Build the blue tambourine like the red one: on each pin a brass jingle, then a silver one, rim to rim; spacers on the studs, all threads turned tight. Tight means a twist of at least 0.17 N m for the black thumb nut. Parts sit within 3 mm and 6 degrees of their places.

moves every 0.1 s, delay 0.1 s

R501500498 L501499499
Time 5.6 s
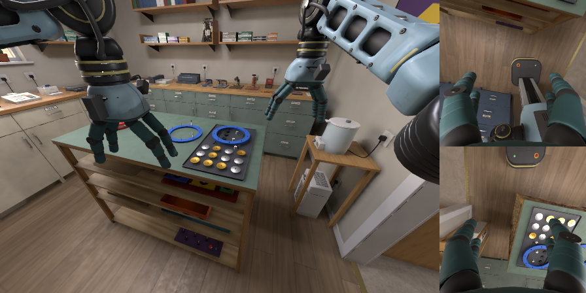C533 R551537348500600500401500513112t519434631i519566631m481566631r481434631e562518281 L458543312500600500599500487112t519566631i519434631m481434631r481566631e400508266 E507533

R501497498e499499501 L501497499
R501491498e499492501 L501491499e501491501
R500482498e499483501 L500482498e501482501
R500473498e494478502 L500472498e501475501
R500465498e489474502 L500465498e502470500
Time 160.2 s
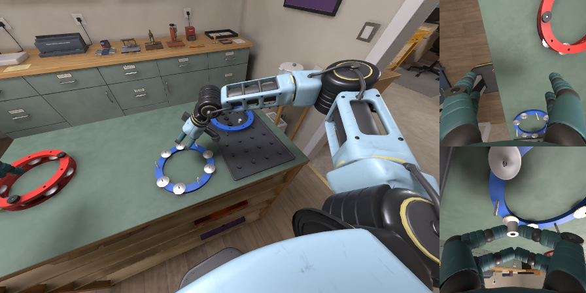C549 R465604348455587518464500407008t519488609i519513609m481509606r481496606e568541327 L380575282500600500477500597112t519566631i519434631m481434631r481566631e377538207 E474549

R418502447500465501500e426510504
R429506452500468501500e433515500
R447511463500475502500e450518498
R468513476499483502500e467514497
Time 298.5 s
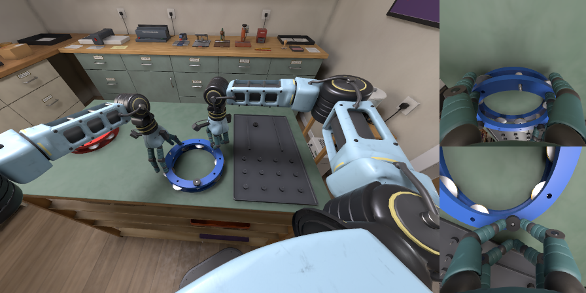C549 R498611352500600500465499594017t519484630i519517631m481505627r481495627e569549328 L451613339521598496521500598112t519566631i519434631m481434631r481566631e410549271 E474549

R499500489500569500500
R498500489499567500500
R497500491499560500500
R496500493499551500500
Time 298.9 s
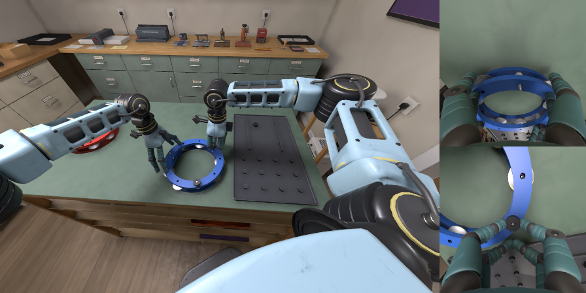C549 R498611349500600501536500593017t519484630i519517631m481505627r481495627e570548327 L451613339521598496521500598112t519566631i519434631m481434631r481566631e410549271 E474549

R496500494500544500500
R495500495500540500500e496498501
R495500495500539500500e496497501
R495500496500539500500e495495501
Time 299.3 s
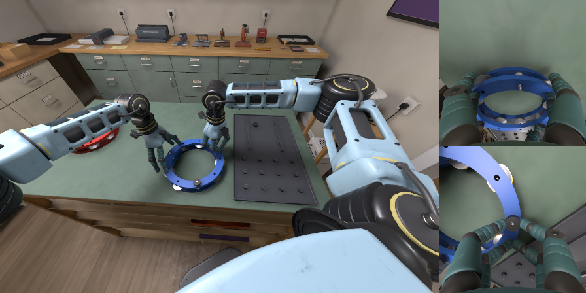C549 R496611347500600500576500565017t519484630i519517631m481505627r481495627e570548328 L451613339521598496521500598112t519566631i519434631m481434631r481566631e410549271 E474549

R494500497500539500500
R494500497500539500500
R494500498500538500500 Lr500487504
R494500498500538500500
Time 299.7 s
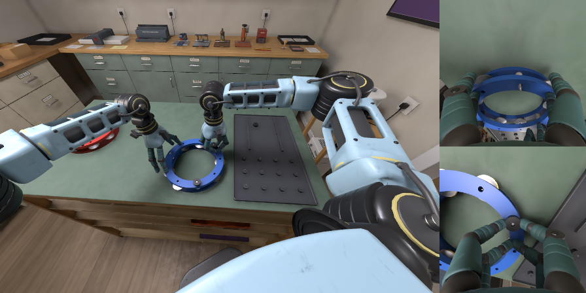C549 R495611346500600500596500529017t519484630i519517631m481505627r481495627e568547328 L451613339521598496521500598112t519566631i519434631m481434631r481566631e410549271 E474549

R493500499500538500500
R493500500500539500500
R493500500500539500500
R494500501500539501500i500467482
